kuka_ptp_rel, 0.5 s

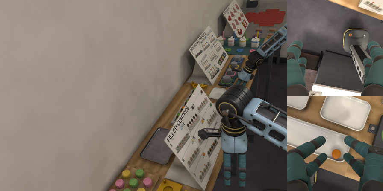R joints 63 112 -106 126 -126 24 -60, 336 -450 914, 49 2 -87, 5 -100 0, 32, tips 19 -24 131, 19 24 131, -19 24 131, -19 -24 131. L joints 152 75 -128 106 110 -108 119, 394 380 1225, 0 0 -100, 0 -100 0, 112, tips 19 66 131, 19 -66 131, -19 -66 131, -19 66 131. Torso joints 784. Base. Camera 427 865 1823, 30 -77 -56, -95 -23 -19

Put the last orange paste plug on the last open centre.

R: PTP_REL {A1 -1.49, A2 -4.29, A3 -3.53, A4 -5.07, A5 -2.30, A6 -6.36, A7 -2.15}
R: GRIP(32.4)
L: PTP_REL {A1 0.03, A2 0.07, A3 0.00, A4 0.02, A5 -0.03, A6 -0.03, A7 -0.02}
